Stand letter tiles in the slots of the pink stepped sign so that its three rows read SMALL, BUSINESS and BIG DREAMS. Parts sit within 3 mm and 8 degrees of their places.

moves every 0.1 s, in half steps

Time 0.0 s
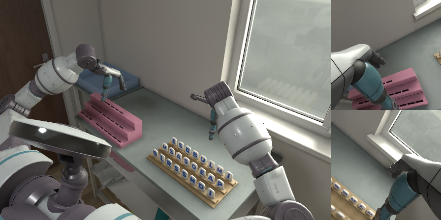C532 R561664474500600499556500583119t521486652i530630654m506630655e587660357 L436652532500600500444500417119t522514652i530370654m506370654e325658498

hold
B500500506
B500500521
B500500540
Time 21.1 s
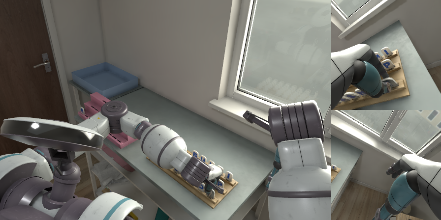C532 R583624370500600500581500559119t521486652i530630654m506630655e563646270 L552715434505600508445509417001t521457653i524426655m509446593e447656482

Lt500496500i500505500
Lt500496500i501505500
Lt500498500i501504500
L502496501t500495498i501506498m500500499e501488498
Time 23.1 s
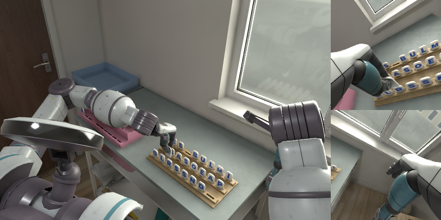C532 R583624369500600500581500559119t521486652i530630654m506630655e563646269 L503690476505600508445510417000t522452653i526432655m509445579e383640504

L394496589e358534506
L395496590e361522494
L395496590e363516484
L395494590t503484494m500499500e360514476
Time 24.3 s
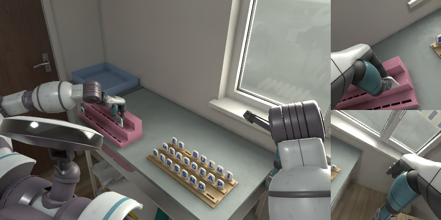C532 R583623369500600500581500559119t521486652i530630654m506630655e563646269 L441688528505600508445509417000t522452653i526432655m509444579e308653487

L394510589e430516450
L395506590
L396510588
L396512588
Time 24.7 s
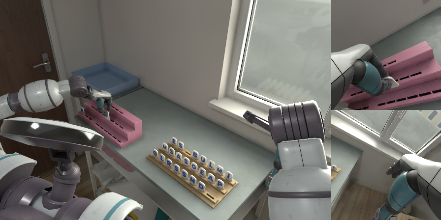C532 R583624369500600500581500559119t521486652i530630654m506630655e563646270 L417690549505600508446510417000t522452653i526432655m509444579e295657477

L395512590
L395512590e469506471
L395512590e477502477
L397512586t504484495e485504485
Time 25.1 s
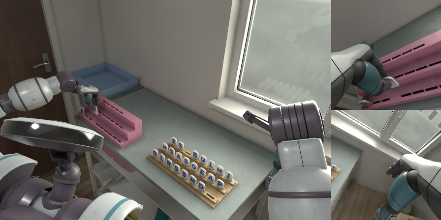C532 R583624369500600500581500559119t521486652i530630654m506630655e563647270 L395693567505600508446509417000t522452653i526432655m509444579e289659471

L406512581e490506489
L417512571e495504496
L438508552
L460506533
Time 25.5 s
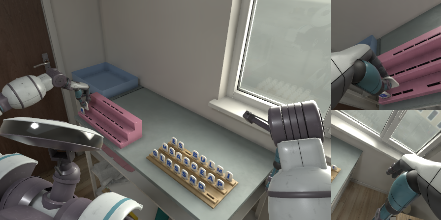C532 R583624370500600500581500559119t521486652i530630654m506630655e563647270 L378695581505600508446509417000t522452653i526432655m509444579e287660470

L482502516
hold
hold
hold
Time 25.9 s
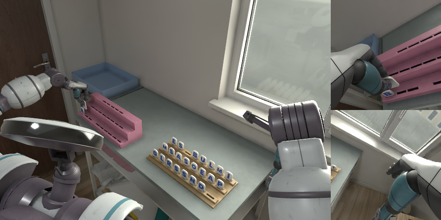C532 R583624369500600500581500559119t521486652i530630654m506630655e563646270 L376696584505600508446510417000t522452653i526432655m509444579e287660470

L500524500503500499500
L498548499503500497500
L498564499
L500558500503498499500
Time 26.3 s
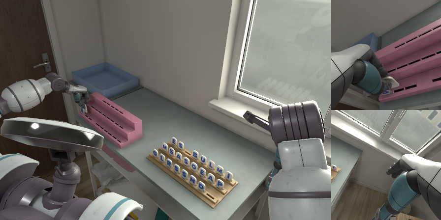C532 R583624369500600500581500559119t521486652i530630654m506630655e563646270 L375703583506599510446511417000t522452653i526432655m509444579e286662469

L502546501
L500534500500500500500t503488496i501512496
L500526500t501496499i500504499
L500524500t500501500i501500500
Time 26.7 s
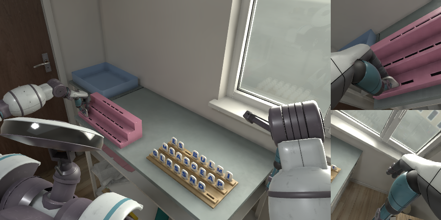C532 R583624369500600500581500559119t521486652i530630654m506630655e563646270 L376711584506599510446512417000t522453653i525431655m509444579e286664468

L500516500i501500500
Lt500501500i500499500
hold
Lt500503499i499497499
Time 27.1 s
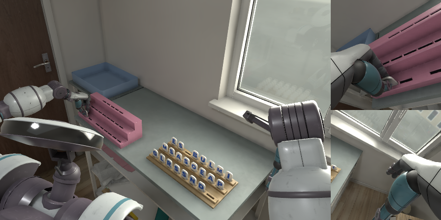C532 R583624369500600500581500559119t521486652i530630654m506630655e563646270 L376713584506599510446512417000t522455653i526430655m509444579e286665468

Lt500506500i499494499m500501504
L500496500i499494499m500500507
L500478500t500503500i499496500m500500507e500490500
L503454499t500502500i499498500m500500504e500484500
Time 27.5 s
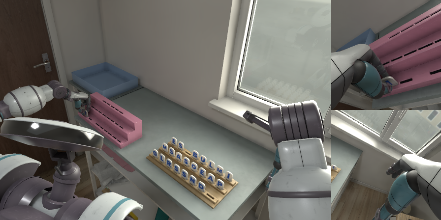C532 R583624369500600500581500559119t521486652i530630654m506630655e563646270 L376713584506599510446512417005t522460653i525424654m509445584e286664468

L513436490t500502500i499498500m500500503e503480503
L530436476m500500503
L561446455
L588462434m500500503
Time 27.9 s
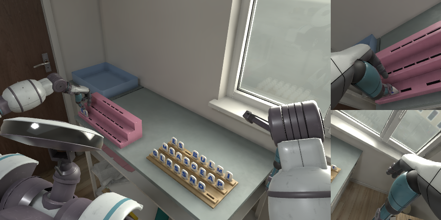C532 R583623369500600500581500559119t521486652i530630654m506630655e563646270 L382700579506599511446512416008t522461653i524422654m509445589e286661469

L605472419
L608472416m500500502e523488523
L611474415497502501500m500500502e527482527
L612474414
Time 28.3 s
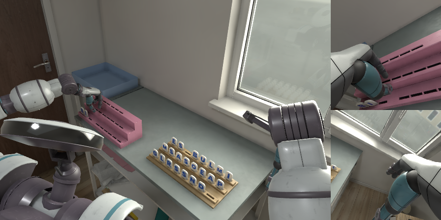C532 R583624369500600500581500559119t521486652i530630654m506630655e563647270 L401695564506599511446512416008t522462653i524422654m509445591e290659473

L611476415m500501501
L611480415m500501501
L613480416e560482548
L614482414497500501500e567476551
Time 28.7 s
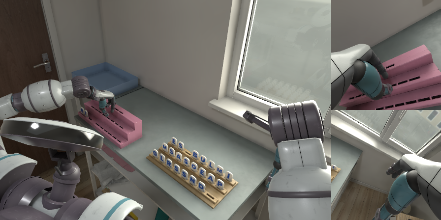C532 R583624369500600500581500559119t521486652i530630654m506630655e563647270 L423690547506599510446511417007t522462653i524422654m509446593e300656482

Re498498499 L612484414e576474551
L612490414e584476552
L611494415e593480552
L611510415e599490552
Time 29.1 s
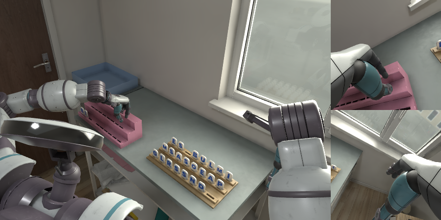C532 R583623369500600500581500559119t521486652i530630654m506630655e563646269 L449687527505599509446511416007t522462653i524422654m509446593e317651492

L610528417e606492548
L607546420497502501500e607504545
L604554421e613512541
L601556424e616512535
